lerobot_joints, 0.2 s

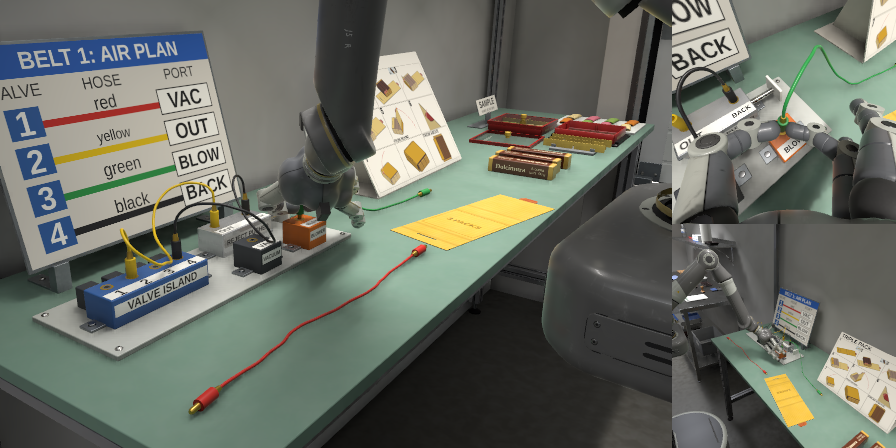R joints -13 45 -22 120 42 -34 103, 683 -177 69, 64 -47 -61, -59 -80 0, 6, tips 0 -17 159, 30 94 176, 0 12 161, -30 94 176. Torso joints 803. Camera 14 598 406, 58 -75 -34, -79 -61 1
{"j1.pos": -13.4, "j2.pos": 44.7, "j3.pos": -21.8, "j4.pos": 119.7, "j5.pos": 41.5, "j6.pos": -33.9, "j7.pos": 103.2, "grip.pos": 4, "thumb_x.pos": 0.0, "thumb_y.pos": -17.0, "thumb_z.pos": 158.6, "index_x.pos": 30.3, "index_y.pos": 94.2, "index_z.pos": 176.0, "middle_x.pos": 0.0, "middle_y.pos": 11.9, "middle_z.pos": 161.0, "ring_x.pos": -30.3, "ring_y.pos": 94.1, "ring_z.pos": 176.0, "t1.pos": 802.8}

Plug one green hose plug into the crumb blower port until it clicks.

{"j1.pos": -13.1, "j2.pos": 45.4, "j3.pos": -21.6, "j4.pos": 119.3, "j5.pos": 41.5, "j6.pos": -34.1, "j7.pos": 103.5, "grip.pos": 0, "thumb_x.pos": 0.0, "thumb_y.pos": 4.0, "thumb_z.pos": 144.6, "index_x.pos": 30.3, "index_y.pos": 94.4, "index_z.pos": 175.9, "middle_x.pos": 0.0, "middle_y.pos": -20.1, "middle_z.pos": 136.0, "ring_x.pos": -30.3, "ring_y.pos": 94.3, "ring_z.pos": 175.9, "t1.pos": 802.6}
